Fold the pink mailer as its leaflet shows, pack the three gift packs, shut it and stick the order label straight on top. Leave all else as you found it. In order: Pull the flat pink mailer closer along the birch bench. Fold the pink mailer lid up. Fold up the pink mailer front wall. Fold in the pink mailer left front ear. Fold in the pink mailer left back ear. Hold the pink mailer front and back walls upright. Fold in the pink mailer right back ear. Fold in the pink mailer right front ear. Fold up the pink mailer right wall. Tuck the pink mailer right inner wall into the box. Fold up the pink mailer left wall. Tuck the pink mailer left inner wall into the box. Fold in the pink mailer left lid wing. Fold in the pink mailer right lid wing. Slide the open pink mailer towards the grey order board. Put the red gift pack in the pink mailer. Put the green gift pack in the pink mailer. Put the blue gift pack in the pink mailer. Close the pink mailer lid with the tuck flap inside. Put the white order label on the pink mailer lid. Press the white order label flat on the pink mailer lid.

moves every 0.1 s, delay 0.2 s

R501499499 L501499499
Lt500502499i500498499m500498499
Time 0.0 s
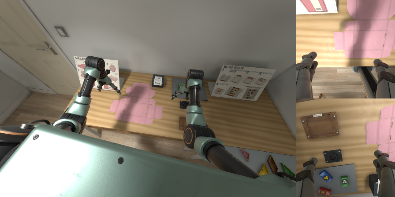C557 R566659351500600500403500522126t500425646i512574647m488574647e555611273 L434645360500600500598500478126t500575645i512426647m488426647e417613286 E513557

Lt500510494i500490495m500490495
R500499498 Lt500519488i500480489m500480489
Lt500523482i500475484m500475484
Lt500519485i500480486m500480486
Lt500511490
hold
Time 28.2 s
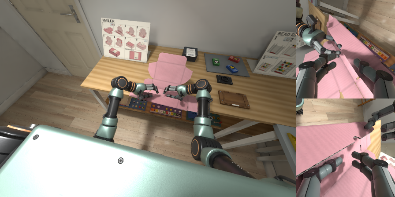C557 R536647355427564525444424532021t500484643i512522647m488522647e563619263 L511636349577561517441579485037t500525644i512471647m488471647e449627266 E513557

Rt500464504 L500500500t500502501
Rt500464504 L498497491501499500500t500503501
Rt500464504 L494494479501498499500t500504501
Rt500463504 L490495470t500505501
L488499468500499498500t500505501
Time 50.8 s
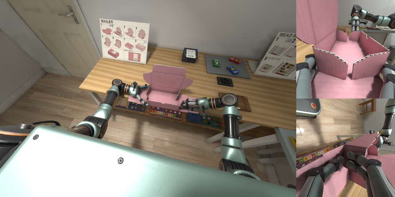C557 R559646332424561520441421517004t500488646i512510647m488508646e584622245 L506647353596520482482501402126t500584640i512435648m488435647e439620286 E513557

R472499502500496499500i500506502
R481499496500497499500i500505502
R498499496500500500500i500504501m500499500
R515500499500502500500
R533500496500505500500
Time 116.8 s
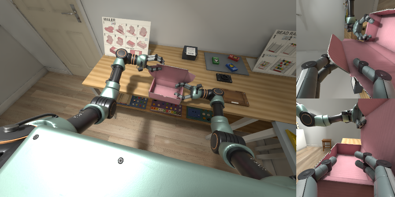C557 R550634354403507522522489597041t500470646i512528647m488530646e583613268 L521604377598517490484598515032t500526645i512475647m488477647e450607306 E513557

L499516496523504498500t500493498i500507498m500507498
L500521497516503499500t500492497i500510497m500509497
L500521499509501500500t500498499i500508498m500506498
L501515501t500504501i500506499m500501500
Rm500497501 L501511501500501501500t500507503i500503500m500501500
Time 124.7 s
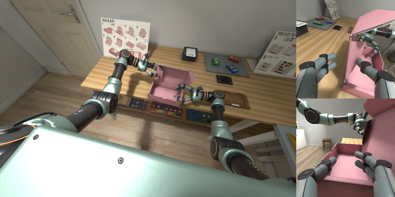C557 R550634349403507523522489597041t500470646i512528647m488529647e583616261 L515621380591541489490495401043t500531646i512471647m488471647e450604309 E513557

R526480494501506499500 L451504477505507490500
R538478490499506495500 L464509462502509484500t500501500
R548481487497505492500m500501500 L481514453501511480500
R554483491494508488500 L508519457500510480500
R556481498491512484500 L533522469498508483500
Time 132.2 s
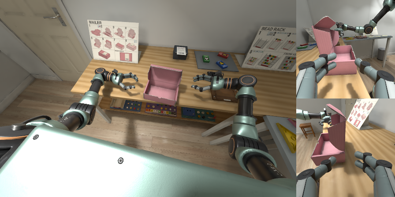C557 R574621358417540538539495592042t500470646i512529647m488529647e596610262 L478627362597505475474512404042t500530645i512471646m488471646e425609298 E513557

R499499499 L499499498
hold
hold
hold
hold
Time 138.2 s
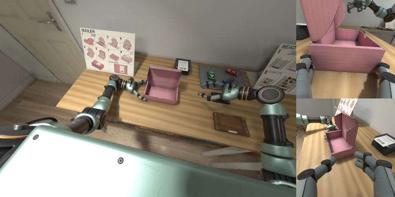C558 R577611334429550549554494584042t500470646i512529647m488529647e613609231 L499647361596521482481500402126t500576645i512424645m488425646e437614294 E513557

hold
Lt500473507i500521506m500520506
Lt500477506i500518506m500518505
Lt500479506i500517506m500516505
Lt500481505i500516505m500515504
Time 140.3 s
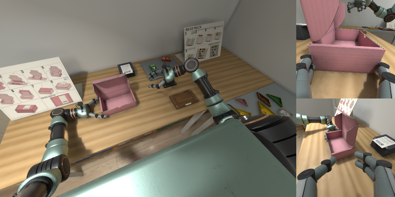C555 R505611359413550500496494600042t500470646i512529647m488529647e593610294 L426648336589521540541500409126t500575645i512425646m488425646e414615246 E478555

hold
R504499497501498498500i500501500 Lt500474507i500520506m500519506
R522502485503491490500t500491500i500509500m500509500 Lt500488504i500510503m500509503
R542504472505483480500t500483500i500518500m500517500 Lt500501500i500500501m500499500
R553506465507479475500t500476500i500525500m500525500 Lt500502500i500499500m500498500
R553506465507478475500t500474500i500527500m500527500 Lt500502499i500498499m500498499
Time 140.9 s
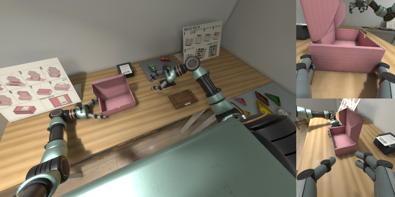C555 R514612353422562492483491598055t500463646i512535647m488535647e600605295 L426648336589521540541500409126t500576644i512424645m488424645e414615246 E478555

R545505470505480478500t500480499 Lt500502499i500498499m500497499
R532504478503485484500t500488499i500511499 Lt500507495i500493495m500493495
R518502487502492491500 L499499499
R507500494 L494498497t500505497i500496497m500496497
R502499498500499499500t500501500 L475491490500499500500t500501499m500499499
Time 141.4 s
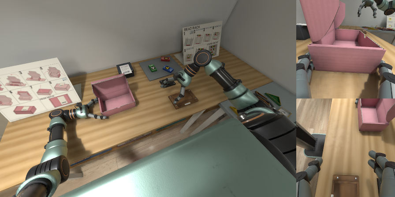C555 R534616340451585480453494588108t500436645i512562647m488562647e613591295 L426648336589521540541500409126t500583640i512418642m488418642e414615246 E478555

L455481484t500499501i500501501
L453466481
L463452481
Rt500499500 L479442477
R501499498 L493439473
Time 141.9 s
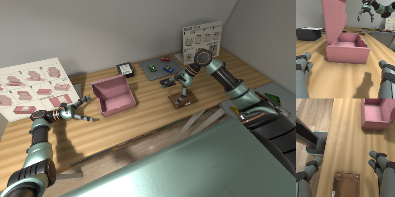C555 R535616340452585479452494587108t500437645i512562647m488562647e613592295 L408635329589521541542500409126t500584640i512417641m488417641e403611240 E478555

L505442468
L511443465
L515445464
L517445463
L519446463
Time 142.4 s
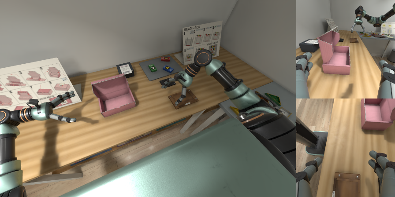C555 R535616340452585479452494587109t500436645i512562647m488562647e613592296 L410604313588522541542500409126t500584640i512417641m488417641e391608218 E478555

L518451466501501499500
L512467478
L505487491500501498500
hold
hold
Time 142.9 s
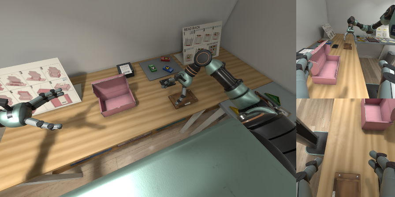C555 R535616340452585479452494587109t500436645i512562647m488562647e613592296 L417585300589521540541500409126t500584640i512417641m488417641e379592201 E478555

L500499499
hold
hold
hold
hold
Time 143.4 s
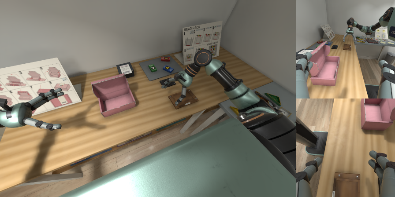C555 R535616340452585479452494587109t500436645i512562647m488562647e613592296 L416585299589521540541499409126t500584640i512417641m488417641e379592200 E478555

B499498502
L500499498 B497493509
B494485521
B491475533
B488466544
B486459553
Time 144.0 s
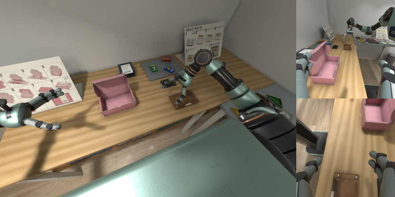C555 R535616340452585479452494587109t500436645i512562647m488562647e615592297 L417585299589520540541499409126t500584640i512417641m488417641e382591198 E478555

B483452563
B482447569
B481444574
B481441579
B481439580
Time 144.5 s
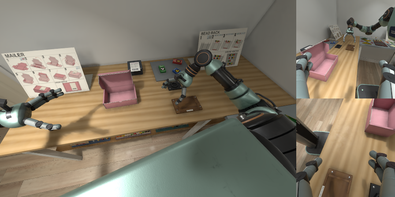C555 R535616340452585479452494587109t500436645i512562647m488562647e614592299 L416585299589520540541500409126t500584640i512417641m488417641e383592197 E478555

B480438581
B481440578
B482444574
B483448568
B484453562
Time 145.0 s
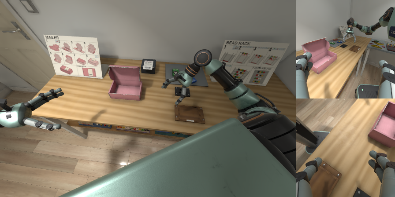C555 R535616340452585479452494587109t500436645i512562647m488562647e613592299 L416585300589521540541500409126t500584640i512417641m488417641e382592197 E478555

B486460554
B488469543
B491476532
B494485521
hold
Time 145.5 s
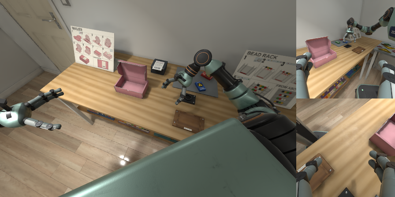C555 R535616340452585479452494587109t500436645i512562647m488562647e612592297 L416585299589521540541500409126t500584640i512417641m488417641e380592199 E478555

hold
hold
hold
hold
hold
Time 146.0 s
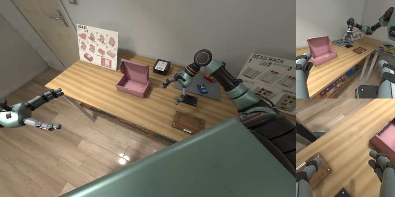C555 R535616340452585479452494587109t500436645i512562647m488562647e613592296 L416585299589520540541499409126t500584640i512417641m488417641e380592200 E478555

hold
hold
hold
R500501499 L500502499
R501508499e499510500 L501508499e500510501
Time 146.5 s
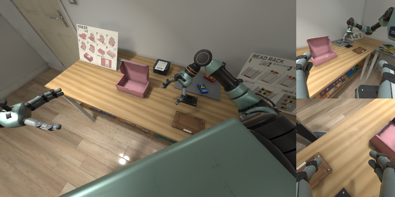C555 R535616340452585479452494587109t500436645i512562647m488562647e613592296 L416585299589521540541499409126t500584640i512417641m488417641e379592200 E478555

R501516499e500518500 L501516499e500518501
R501521499e499523501 L500520499e500522501
R500518499e499521501 L500518499e500520501
R500513499e499516501 L500513499e500515501
hold
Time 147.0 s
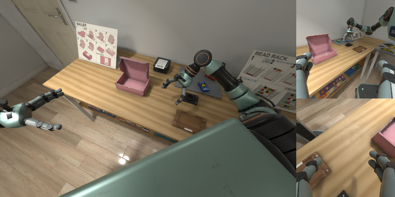C555 R535616340452585479452494587109t500436645i512562647m488562647e613593296 L416585299589521540541499409126t500584640i512417641m488417641e379593200 E478555

L501500498
hold
hold
hold
R513500523506502498500
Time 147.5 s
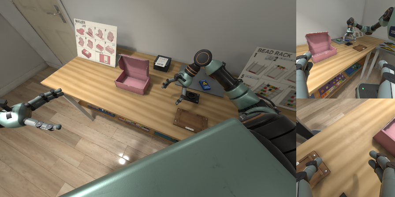C555 R535616340452585479452494587109t500436645i512562647m488562647e613592296 L416585299589521540541499409126t500584640i512417641m488417641e379592200 E478555

R526500547512504496500
R533500558514504495500
R533501557514504494500
R535501557514504494500
R538500556514504493500
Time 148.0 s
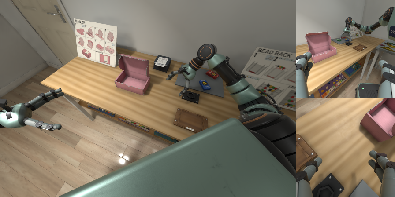C555 R547616362457590497456482588109t500436645i512562646m488562647e611590300 L416585299589521540541499409126t500584640i512417641m488417641e379592200 E478555

R541499551513504492500
R544499548513503490500
R548498546512503489500
R551498542510503488500
R554499538508502487500
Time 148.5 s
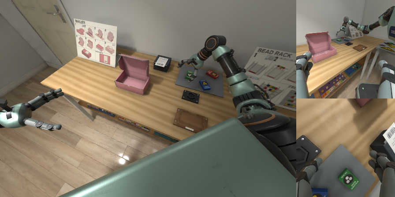C555 R569617390471594520457469585109t500436645i512562646m488562647e607588306 L416585299589521540541499409126t500584640i512417641m488417641e379591200 E478555

R557500533506501486500
R561501528504500484500
R562502521502499484500
R565503514499498483500
R566505507495497482500
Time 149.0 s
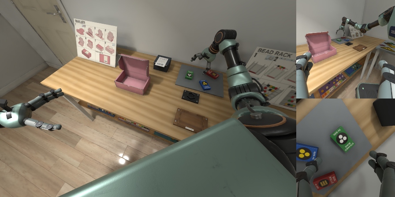C555 R600617407494596528450473582109t500436645i512562646m488562647e602584314 L416585299589521540541499409126t500584640i512417641m488417641e379591200 E478555

R565508500492495481500
R560509495490493482500
R539505494493495488500
hold
R502498498
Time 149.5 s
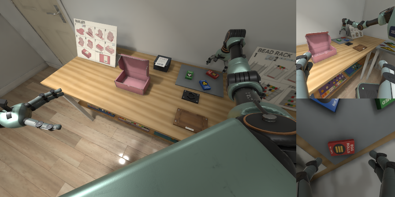C555 R631621408519597516439499579109t500436645i512562646m488562647e596574323 L416585299589521540541499409126t500584640i512417641m488417641e379591199 E478555

hold
R500501499t500501500i500499500
R499513499500498500500t500506501i500496501m500497501
R499525499500497500500t500502500i500498500m500499500
R499531499500497500500t500506501i500495501m500496501 L500499499
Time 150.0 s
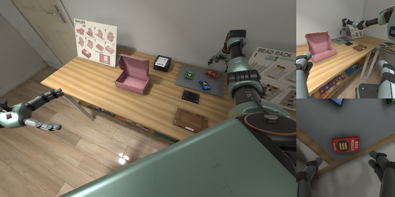C555 R632623408520597516438500579107t500437645i512562647m488562647e596575322 L416585299589521540541499409126t500584640i512417641m488417641e379591200 E478555

R499530499t500511501i500491501m500492501
R500523499t500498500i500501500m500502500
R500515499t500496499m500502499
hold
R500502498
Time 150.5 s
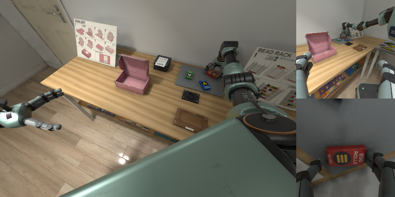C555 R631637408519597517436500577100t500441646i512557647m488559648e594578323 L416585299589521540541499409126t500584640i512417641m488417641e379592200 E478555

Ri500504499
Ri500504499
Rt500506500i500498499m500496500
Rt500513500i500489500m500488500
Ri500488500
Rt500509500i500487501m500488500
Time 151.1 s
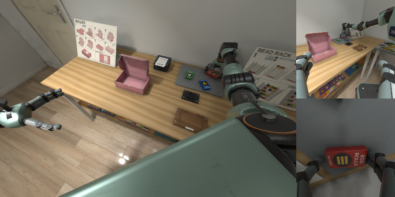C555 R632637408519597517436499577100t500441645i512558646m488559647e594578323 L416585299589521540541499409126t500584640i512417641m488417641e379592200 E478555

Ri500493501m500495500
Rt500492500i500493501m500501500
Rm500501500
hold
hold
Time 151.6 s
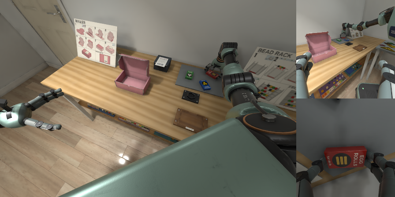C555 R631637408519597518436499577087t500447646i512554646m488550647e594578323 L416585299589521540541499409126t500584640i512417641m488417641e379592200 E478555

hold
Rt500499500
R501501497t500505500i500498500m500499500
Rt500516500i500490501m500491500
Rt500527499i500481500m500483499
Rt500531496i500474499m500477498
Rt500526497m500476498
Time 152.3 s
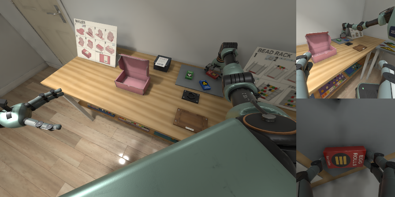C555 R631637408519597518436499577082t500451646i512553646m488548647e594578323 L416585299589521540541499409126t500584640i512417641m488417641e379592200 E478555

Rt500526496i500478499m500473497
Rt500526496i500477499m500472497
hold
R501499497
R501494497
R501478497t500524497i500480499m500475497
R498460498t500523497i500482499m500476497
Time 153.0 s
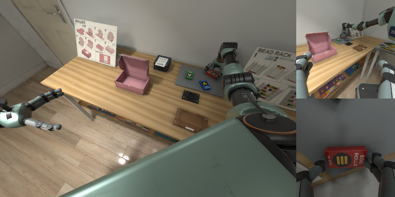C555 R631637408519597517436499577077t500453646i512548646m488548647e595578322 L416585299589521540541499409126t500584640i512417641m488417641e379592200 E478555

R486451500502499503500i500483499m500477498
R471453501504499507500t500522497m500478498
R455467502505498512500
R444480501506497515500i500484499
R439488496505496515500m500479498
